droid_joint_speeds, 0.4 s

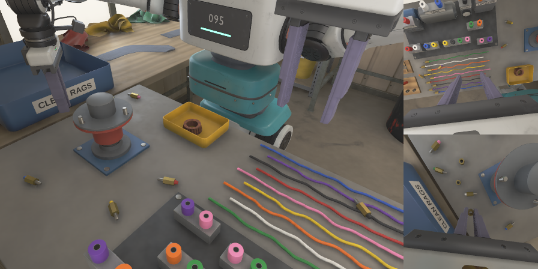R joints 104 44 -96 92 -79 94 -97, 496 -232 937, 0 0 -100, 57 82 0, 16. L joints 142 60 -108 97 120 -114 40, 379 339 1119, 0 0 -100, 0 -100 0, 56. Torso joints 290. Base. Camera 740 432 1326, -62 -49 -62, -63 77 2

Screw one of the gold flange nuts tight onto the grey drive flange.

[0.18, -0.23, 0.31, 0.06, 0.21, 0.34, -1.19, 1.00, 0.00, 0.00, 0.00, 0.00, 0.00, 0.00, 0.00, 0.56, 0.000, 0.000, 0.000, 0.000]
